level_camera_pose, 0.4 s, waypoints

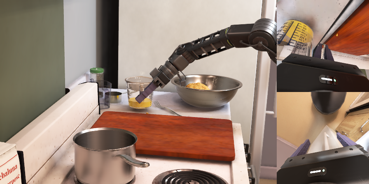R 735 414 2153, 0 100 0, -76 0 -65, 110. L 15 495 1785, -70 71 -10, 5 -8 -100, 12. Camera 1481, 1 25 97, 100 -2 0
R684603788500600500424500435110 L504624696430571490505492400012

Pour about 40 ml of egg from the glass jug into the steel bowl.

L510606697430571491507494400000
